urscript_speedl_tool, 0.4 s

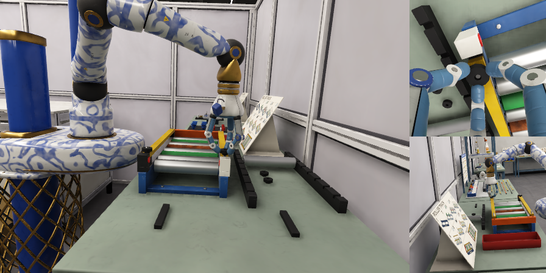R 64 160 666, 0 100 0, -63 0 78, 24, tips 0 -19 145, 18 10 146, -17 10 145. Base. Camera 286, 1 19 98, 100 -4 0

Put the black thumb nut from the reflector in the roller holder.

speedl(in_tool([0.000, 0.001, -0.005, 0.00, 0.00, -1.08]), a=5)
rq_move(240)
set_thumb([0.000, 0.000, 0.000])
set_index([0.000, 0.000, 0.000])
set_middle([0.000, 0.000, 0.000])
set_base([0.000, 0.000, 0.000])
